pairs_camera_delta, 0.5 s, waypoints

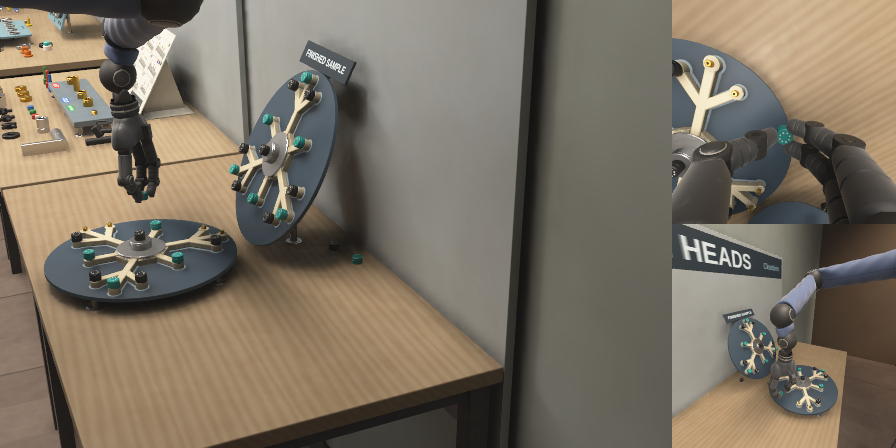R -430 -75 2042, 10 90 42, 26 -43 86, 8, tips 0 -19 175, 15 12 177, -15 11 177. Base. Camera 822, -2 -92 -39

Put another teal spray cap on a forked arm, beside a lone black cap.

position x=-95 y=+11 z=-73 rotation rx=+0.0 ry=+4.1 rz=+2.4 grip=-8 thumb thumb_x=+0 thumb_y=+27 thumb_z=-13 index index_x=+0 index_y=-20 index_z=-10 middle middle_x=+0 middle_y=-20 middle_z=-10 | base forward=+0 left=+0 turn_left=+0.0
